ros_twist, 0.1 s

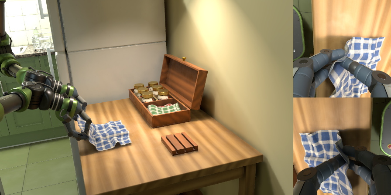R 301 -85 66, 41 0 -91, -91 0 -41, 0, tips 0 1 142, 12 9 145, -12 8 145. L 302 99 66, 42 0 -91, 91 -1 42, 0, tips 0 3 141, 12 -5 143, -12 -4 144. Base. Camera 263 -1073 522, 26 91 -33, 95 -29 -7

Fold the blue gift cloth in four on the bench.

right_twist: {linear: {x: 0.077, y: -0.003, z: 0.033}, angular: {x: -0.01, y: 0.41, z: -0.01}}
right_gripper: {position: 0.000}
right_thumb: {thumb_x: 0.000, thumb_y: 0.000, thumb_z: 0.000}
right_index: {index_x: 0.000, index_y: 0.000, index_z: 0.000}
right_middle: {middle_x: 0.000, middle_y: 0.000, middle_z: 0.000}
left_twist: {linear: {x: 0.082, y: 0.000, z: 0.035}, angular: {x: 0.02, y: 0.42, z: 0.00}}
left_gripper: {position: 0.000}
left_thumb: {thumb_x: 0.000, thumb_y: 0.000, thumb_z: 0.000}
left_index: {index_x: 0.000, index_y: 0.000, index_z: 0.000}
left_middle: {middle_x: 0.000, middle_y: 0.000, middle_z: 0.000}
cmd_vel: {linear: {x: 0.000, y: 0.000}, angular: {z: 0.00}}
